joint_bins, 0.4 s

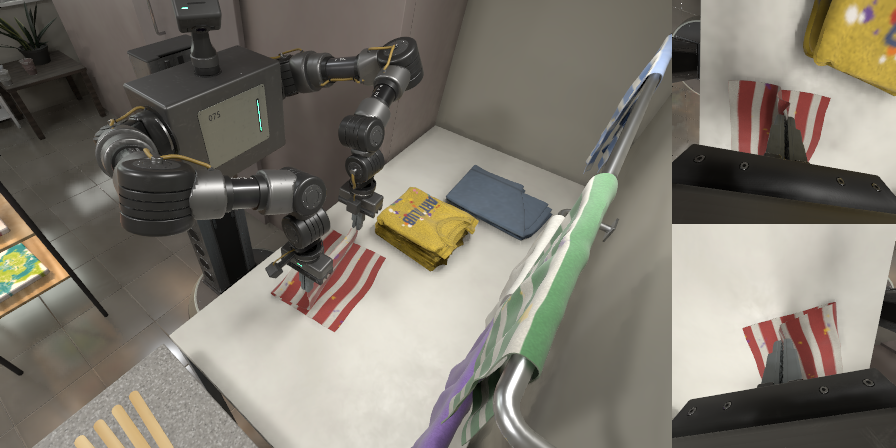R joints 111 20 -116 103 -68 16 78, 519 -161 935, -1 0 -100, -100 -6 1, 2. L joints 110 11 -112 105 -67 14 96, 489 87 930, 0 0 -100, 100 6 0, 2. Torso joints 688. Base. Camera 852 -518 1649, -41 56 -72, 78 62 4

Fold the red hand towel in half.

115 117 115 97 140 127 105 0 115 125 119 103 133 123 112 0 127 128 128 128
